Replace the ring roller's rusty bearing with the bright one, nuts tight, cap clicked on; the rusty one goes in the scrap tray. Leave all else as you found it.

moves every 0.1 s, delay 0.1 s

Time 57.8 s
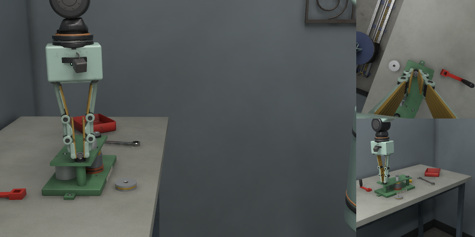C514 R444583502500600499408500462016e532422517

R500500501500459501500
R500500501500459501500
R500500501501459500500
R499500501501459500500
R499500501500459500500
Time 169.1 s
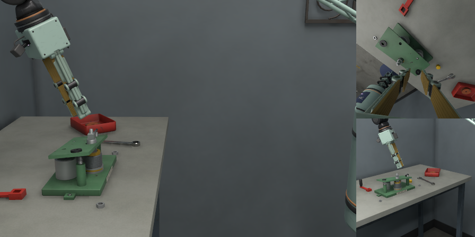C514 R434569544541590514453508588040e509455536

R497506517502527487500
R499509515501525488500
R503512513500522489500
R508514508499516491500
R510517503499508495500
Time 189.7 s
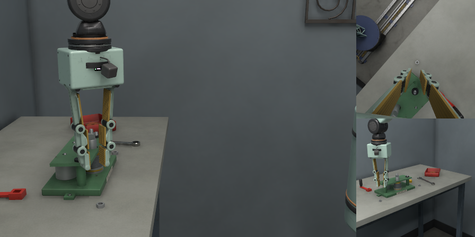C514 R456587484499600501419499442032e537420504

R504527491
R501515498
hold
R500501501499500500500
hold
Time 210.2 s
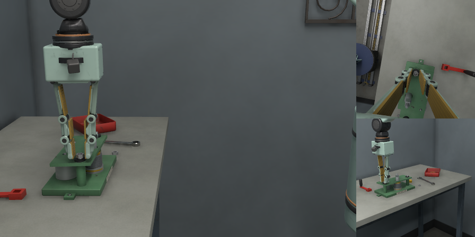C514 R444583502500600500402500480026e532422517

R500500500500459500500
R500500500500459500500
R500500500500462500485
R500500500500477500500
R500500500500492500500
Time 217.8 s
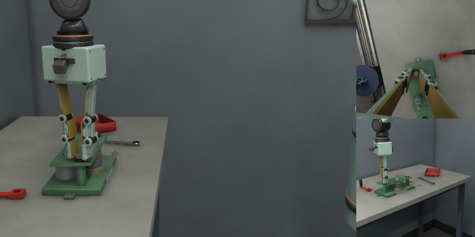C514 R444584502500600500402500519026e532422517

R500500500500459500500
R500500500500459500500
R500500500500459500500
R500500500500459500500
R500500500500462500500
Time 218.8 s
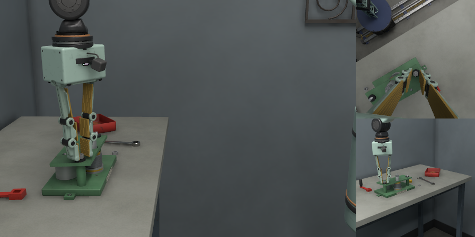C514 R444584502500600500436500423026e532422516

hold
hold
hold
hold
hold
R501500500500510500500
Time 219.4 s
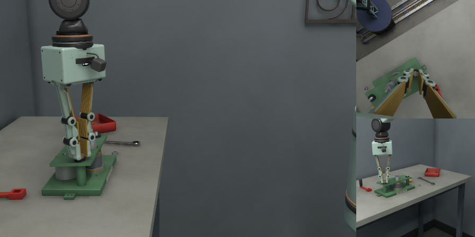C514 R443584502500600500436500423016e532422516

R501500500500526500500
R501500500500537500500
R501500500500541500500
R500500500500542500500
R500500500500542500500
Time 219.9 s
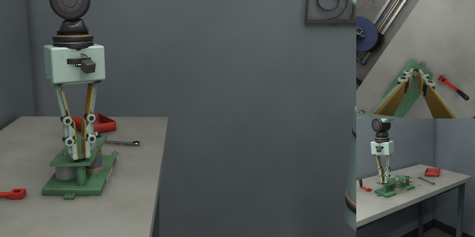C514 R444584502500600500405500469016e532422516

R500500500500541500500
R500500500500541500500
R500500500500541500500
R500500500500540500500
R500500500500540500500
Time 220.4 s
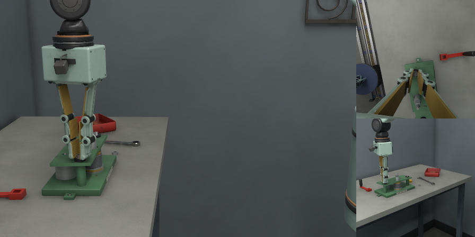C514 R444584502500600500414500552016e532422516

R500500500500540500500
R500500500500539500500
R500500500500539500500
R500500500500540500500
R500500500499540500500
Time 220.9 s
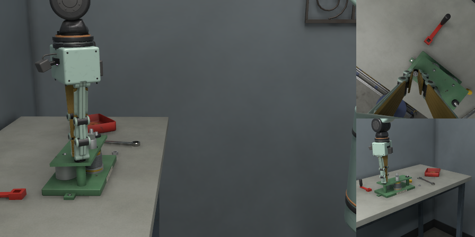C514 R444584502500600500473500596016e532422516

R500500501500539500500
R500500501500539500500
R500500500500540500500
R500500500500540500500
R500500500500540500500
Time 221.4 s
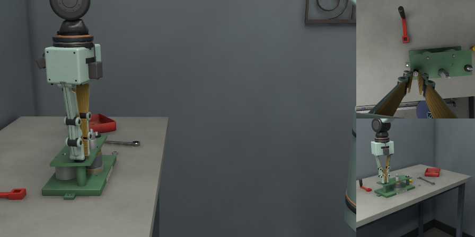C514 R444584502500600500539500592016e532422516

R500500501500540500500
R500500501500540500500
R500500501500541500500
R500500500500541500500
R500500500500541500500
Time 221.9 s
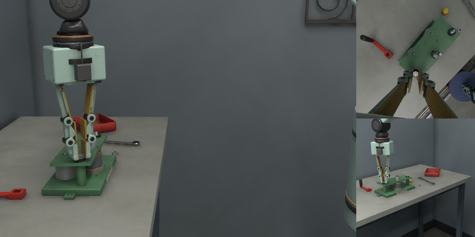C514 R444584502500600500592500539016e532422516

R500500501500541500500
R500500501500541500500
R500500501500541500500
R501500501500541500500
R501500501500541500500
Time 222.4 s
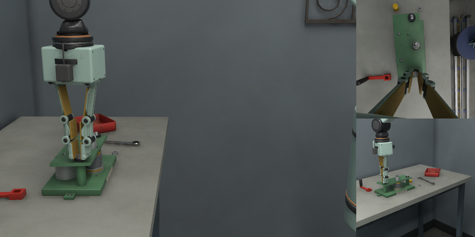C514 R444584502500600500593500463016e532422516

R501500501500541500500
R501500501500541500500
R501500501500541500500
R501500501500531499510
R500500500500515499500
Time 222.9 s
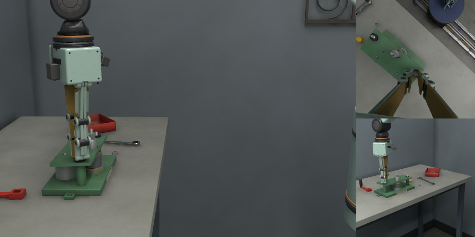C514 R444584502500600500541500409016e532422517

hold
R500500500
R500500500501490500500
R500500500501474500500
R500500500500462500500
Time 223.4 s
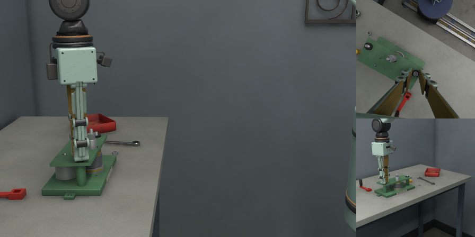C514 R444584502500600500544500410026e532423516

R500500500500459500500
R500500500500459500500
R501500500500459500500
R500500500500459500500
R500500500500459500500
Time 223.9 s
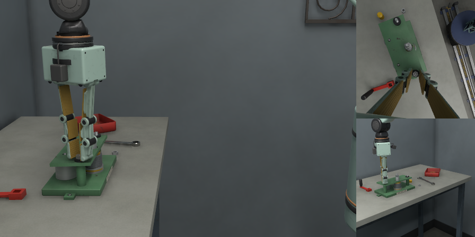C514 R444584502500600501594500466026e532422516

R500500500500459500500
R500500500500459500500
R500500500500459500500
R500500500500459500500
R500500500500459500500
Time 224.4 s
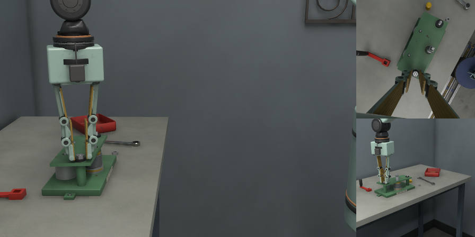C514 R444584502500600500590500543026e532422516

R500500500500459500500
R500500500500459500500
R500500500500460500500
R500500500500461500500
R500500500500461499500
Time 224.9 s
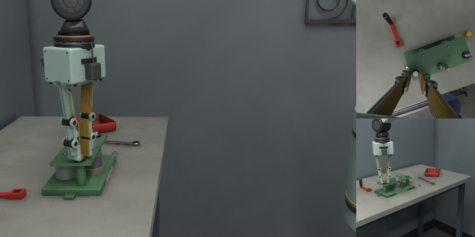C514 R444584502499600500535500594026e532422517

R500500500500460500500
R500500500500460500500
R500500500500461500500
R500500500500461500500
R500500500500461500500
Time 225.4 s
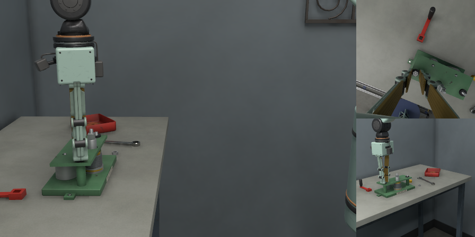C514 R444584502500600500462500592026e532422517

R500500500500460500500
R500500500500460500500
R500500500500461500500
R500500500500460500500
R500500500500459500500
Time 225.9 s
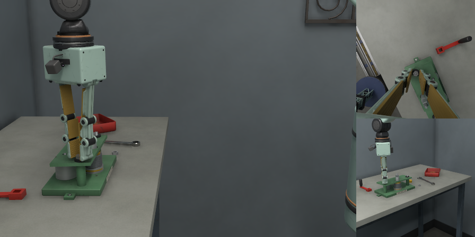C514 R444584502500600500409500541026e532422517

R500500500500459500500
R500500500500459500500
R500500500500459500500
R500500500500460500500
R500500500500459500500
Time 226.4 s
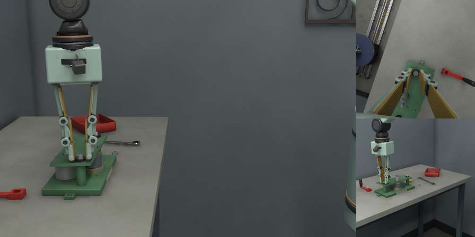C514 R444584502501600500406500465026e532423517

R500500500500459500500
R500500500500469500484
R500500500500485500500
hold
hold
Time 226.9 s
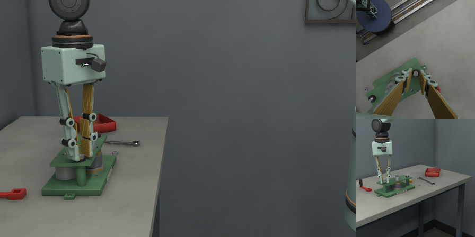C514 R444584502501600500436501423026e532423516

hold
hold
hold
R501500500500500500500
R501500500500509500500
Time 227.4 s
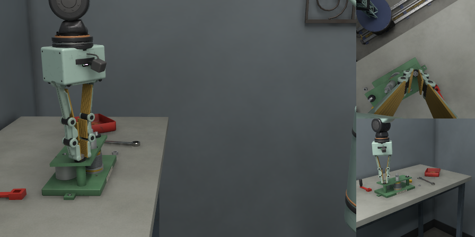C514 R443584502500600500436500423016e532423516

R501500500500526500500
R501500500500538500500
R501500500500541500500
R500500500500542500500
R500500500500542500500
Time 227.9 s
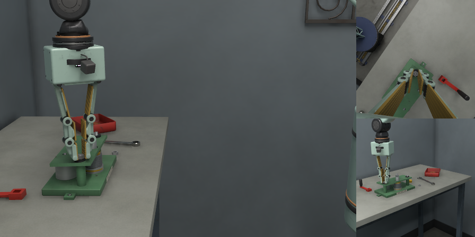C514 R444584502500600500405500469016e532422516

R500500500500541500500
R500500500500540500500
R500500500500539500500
R500500500500539500500
R500500500500540500500
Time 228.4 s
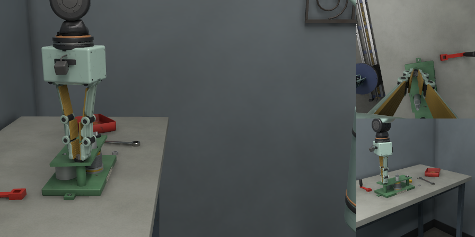C514 R444584502500600500414500550016e532422516

R500500500500540500500
R500500500500540500500
R500500500500539500500
R500500500500539500500
R500500500500540500500
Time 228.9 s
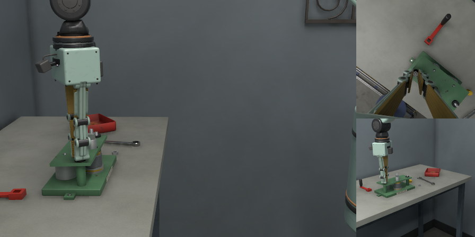C514 R444584502500600500464500593016e532422516

R500500500500540500500
R500500500500540500500
R500500501500540500500
R500500501500540500500
R500500500500539500500
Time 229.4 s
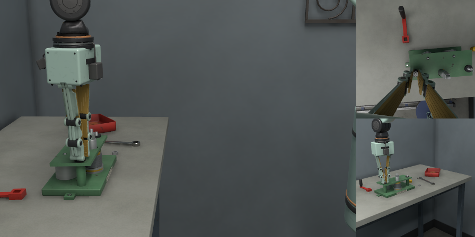C514 R444584502500600500539500592016e532422516

R500500500500539500500
R500500500500540500500
R500500501500540500500
R500500501500540500500
R500500501500540500500
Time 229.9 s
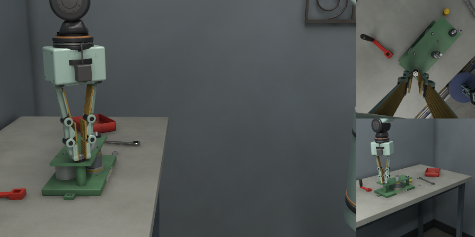C514 R444584502500600500591500541016e532423516

R500500500500540500500
R500500501500540500500
R500500501500540500500
R501500501500541500500
R501500501500542500500
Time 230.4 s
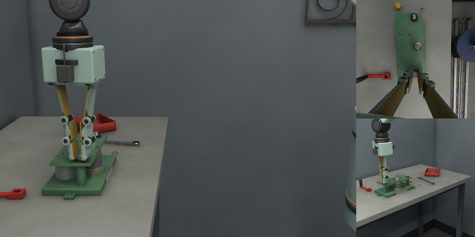C514 R444584502500600500594500467016e532423516

R501500500500539500500
R500500500500525500504
R500500500500509500504
hold
R500500500500501500500
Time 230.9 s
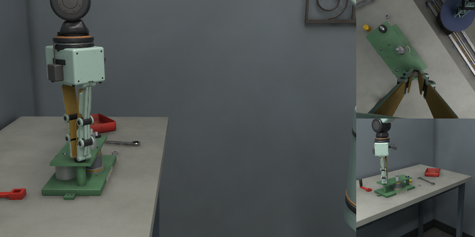C514 R444584502500600500571500429018e532422517

hold
hold
R500500500500501500511
hold
R500500500500500500500
hold
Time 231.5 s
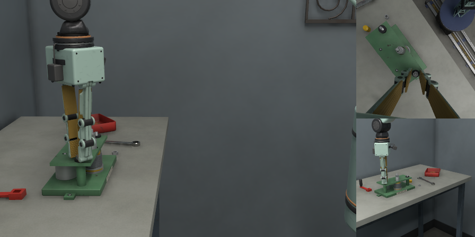C514 R444584502500600500570500429029e532422516

R500495500
R500487500
R500473501500499500500
R500458502500498500500
R501453509500491500503
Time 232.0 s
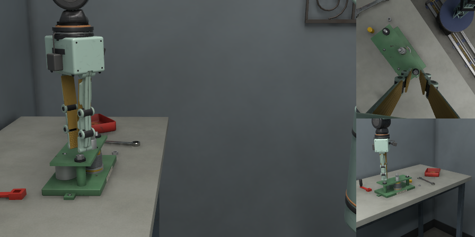C514 R444570503499600500572500431029e537417517

R503459521500479499500
R504476531500470499500
R505494535500466499500
R505507535501465499500
R504512536501464499500
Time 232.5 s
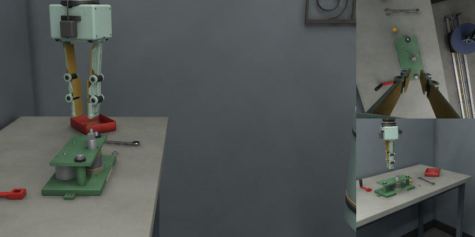C514 R446563518500600500597500476032e542410526

R506510536501464500500
R505510536501465500500
R505511535501465500500
R505511535501465500500
R506510535501465500500
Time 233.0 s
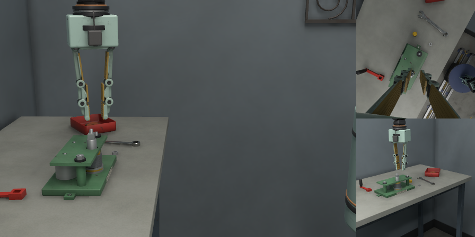C514 R449569537500600500591501542032e541410537

R505510535501465500500
R505511535501464500500
R505511536501464500500
R505510535501465500500
R505514535501465500500
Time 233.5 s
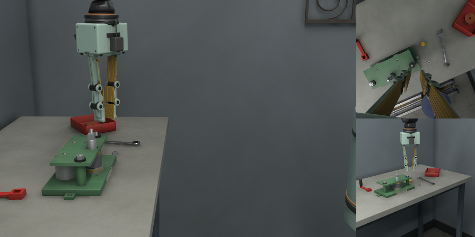C514 R452575556500600499545501589032e540412548

R506520535501465500500
R505527532501468500500
R503537524501476500500
R502543515501484500500
R501537507
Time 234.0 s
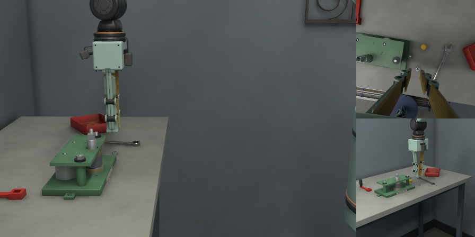C514 R454591571501600499495501600032e533421558

R501522502502498501500
R500509499
hold
hold
R501500500
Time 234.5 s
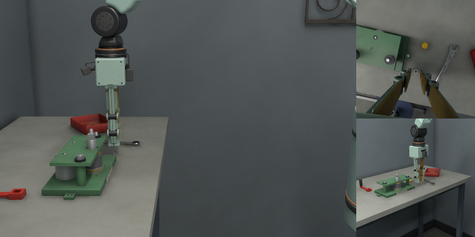C514 R454597571500600500493500600032e531424558

R501502500
R500505501500501500500
R500510501500502500500
R500515501
R501516500500501500500
